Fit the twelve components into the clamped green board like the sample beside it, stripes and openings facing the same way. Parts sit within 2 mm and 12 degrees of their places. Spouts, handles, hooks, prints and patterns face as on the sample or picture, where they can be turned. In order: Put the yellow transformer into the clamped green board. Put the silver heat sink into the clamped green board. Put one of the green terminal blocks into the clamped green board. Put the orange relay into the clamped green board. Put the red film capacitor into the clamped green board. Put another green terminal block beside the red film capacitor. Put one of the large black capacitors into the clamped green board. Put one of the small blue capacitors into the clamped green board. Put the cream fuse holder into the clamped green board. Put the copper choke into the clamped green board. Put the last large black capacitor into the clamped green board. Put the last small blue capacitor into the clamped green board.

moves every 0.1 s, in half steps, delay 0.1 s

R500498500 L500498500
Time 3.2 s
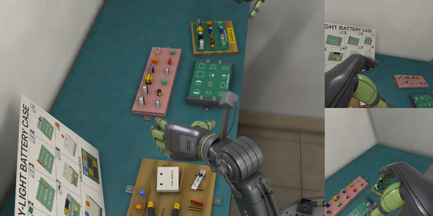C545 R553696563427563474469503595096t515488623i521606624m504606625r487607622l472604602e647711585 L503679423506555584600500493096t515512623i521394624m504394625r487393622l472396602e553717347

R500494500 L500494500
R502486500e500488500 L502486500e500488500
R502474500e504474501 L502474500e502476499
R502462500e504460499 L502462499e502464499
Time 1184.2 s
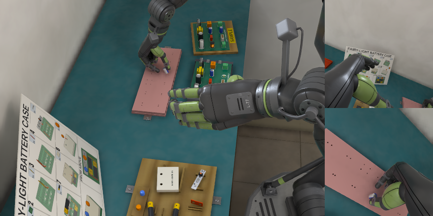C545 R484743546540591491410541516014t513522627i516559625m506544575r490541566l479539559e547662586 L513636404472555579594500534096t515512623i521394624m504394625r487393622l472396602e588673355

Rt504533490
Rt504534489
Rt505535488
Rt505536487
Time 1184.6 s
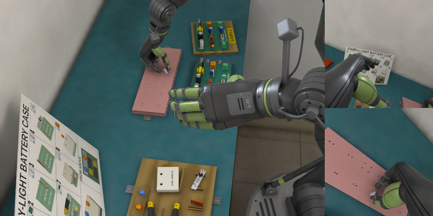C545 R485743546540591491410541516011t513525626i516559625m506544575r490541566l479539560e547662586 L513636404472555579594500534096t515512623i521394624m504394625r487393622l472396602e588673355

Rt506536486
Rt506537485
hold
Rt506536486
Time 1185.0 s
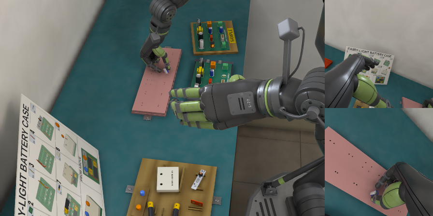C545 R486743546540591491410541516008t513528626i516559625m506544575r490541566l479539560e547662587 L513636404472554579594500534096t515512623i521394624m504394625r487393622l472396602e588673355

hold
hold
hold
hold
Rt506536485
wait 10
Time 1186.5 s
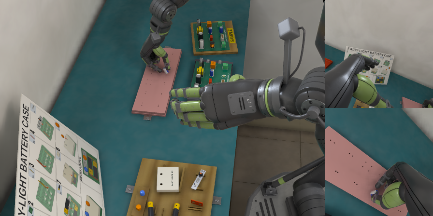C545 R486743546540591491410541516007t514529625i516559625m506544575r490541566l479539560e547662587 L513636404472554579594500534096t515512623i521394624m504394625r487393622l472396602e588673355

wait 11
Rt507536484
hold
Rt507536485
hold
Rt506535485
hold
hold
hold
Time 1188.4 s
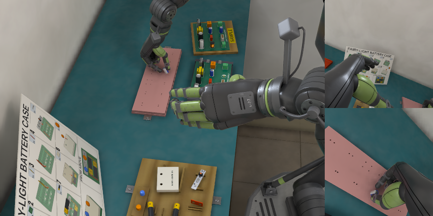C545 R486743546540591492410541516007t514529625i516559625m506544575r490541566l479539560e547662587 L513636404472555579594500534096t515512623i521394624m504394625r487393622l472396602e588673355

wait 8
Rt505531488
R484502506t502513497i501496500
R486502505t501508498i500496500
R488502505t501507499i500496500
R495500503i500496500
